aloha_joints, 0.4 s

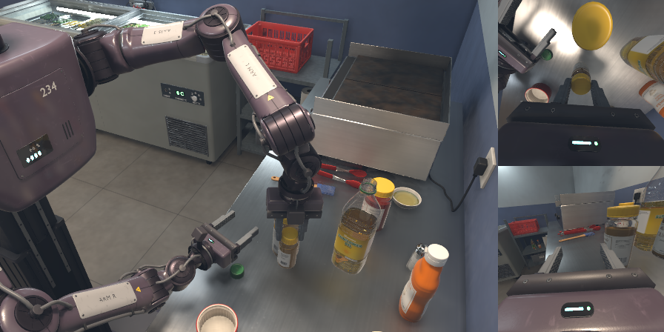R joints 52 11 -117 74 38 9 -117, 444 217 985, 32 95 0, 95 -32 0, 73. L joints 106 21 -121 72 -70 22 -105, 587 161 1069, -1 0 -100, 91 42 -1, 38. Torso joints 865. Camera 725 -379 1693, -32 72 -62, 91 41 1
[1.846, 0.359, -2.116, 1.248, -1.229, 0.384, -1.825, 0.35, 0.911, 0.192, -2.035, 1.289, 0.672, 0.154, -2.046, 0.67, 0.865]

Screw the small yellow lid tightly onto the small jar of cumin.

[1.687, 0.254, -2.151, 0.962, -1.166, 0.393, -1.757, 0.29, 0.911, 0.193, -2.036, 1.291, 0.673, 0.154, -2.048, 0.67, 0.865]
